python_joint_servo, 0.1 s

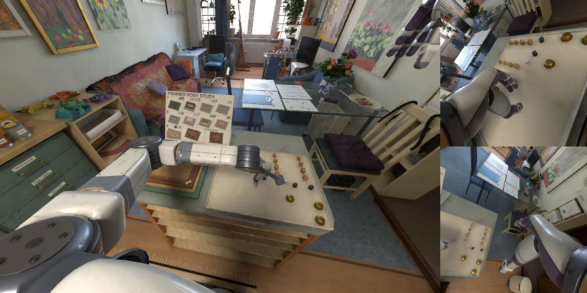R joints 125 30 -80 74 -94 98 -137, 591 -161 543, 0 0 -100, 100 0 0, 96, tips 15 -12 123, 21 106 124, 4 106 125, -13 107 122, -28 104 102. L joints 67 33 -80 112 40 -74 59, 530 40 88, -1 0 -100, -94 34 1, 36, tips 15 -21 124, 24 -72 125, 6 -72 126, -10 -40 66, -21 -39 59. Torso joints 719. Base. Head 25 41. Camera 127 35 599, 68 32 -66, 42 -91 0
right.servo_j([2.184, 0.526, -1.404, 1.289, -1.641, 1.708, -2.386])
right.gripper.move(0.096)
right.move_thumb(0.015, -0.012, 0.123)
right.move_index(0.021, 0.106, 0.124)
right.move_middle(0.004, 0.106, 0.125)
right.move_ring(-0.013, 0.107, 0.122)
right.move_little(-0.028, 0.104, 0.102)
left.servo_j([1.166, 0.580, -1.397, 1.952, 0.696, -1.295, 1.037])
left.gripper.move(0.036)
left.move_thumb(0.015, -0.021, 0.124)
left.move_index(0.024, -0.072, 0.125)
left.move_middle(0.006, -0.072, 0.126)
left.move_ring(-0.010, -0.040, 0.066)
left.move_little(-0.021, -0.039, 0.059)
torso.move(0.719)
base.move(0.000, 0.000, 0.000)
head.move(0.433, 0.720)

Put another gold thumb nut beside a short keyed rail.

right.servo_j([2.183, 0.528, -1.403, 1.292, -1.640, 1.708, -2.384])
left.servo_j([1.177, 0.371, -1.408, 1.803, 0.657, -1.340, 1.075])
left.gripper.move(0.035)
left.move_ring(-0.010, -0.041, 0.066)
